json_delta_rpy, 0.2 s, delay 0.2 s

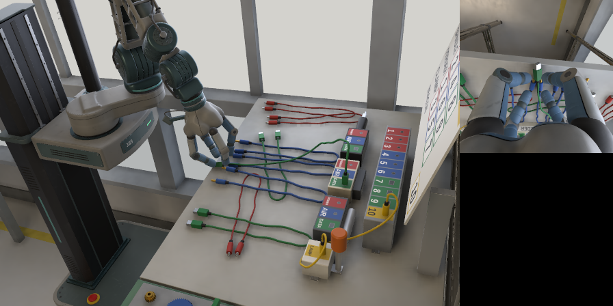R 469 -26 903, 26 3 -97, 60 78 19, 34, tips 0 -27 158, 27 0 158, 0 26 157, -27 0 157. Base. Camera 953 -899 1634, -37 72 -59, 92 38 -12

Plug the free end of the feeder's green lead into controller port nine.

{"arm": {"position": {"x": -0.3, "y": -0.4, "z": -1.1}, "rotation": {"roll": 0.6, "pitch": -4.9, "yaw": 1.0}, "grip": 0.20, "thumb": {"thumb_x": 0.0, "thumb_y": 3.3, "thumb_z": 0.1}, "index": {"index_x": -2.8, "index_y": 0.0, "index_z": -0.2}, "middle": {"middle_x": 0.0, "middle_y": -2.4, "middle_z": 0.1}, "ring": {"ring_x": 3.3, "ring_y": 0.0, "ring_z": -0.1}}}
